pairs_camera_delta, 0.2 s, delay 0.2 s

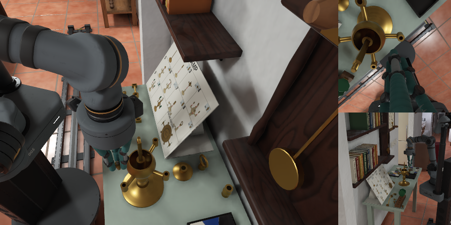R -125 122 540, -7 65 76, 20 75 -63, 15. Base. Camera 726, 5 -66 -75

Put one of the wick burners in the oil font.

position x=+12 y=+36 z=-3 rotation rx=-0.6 ry=-1.3 rz=-2.5 grip=-5
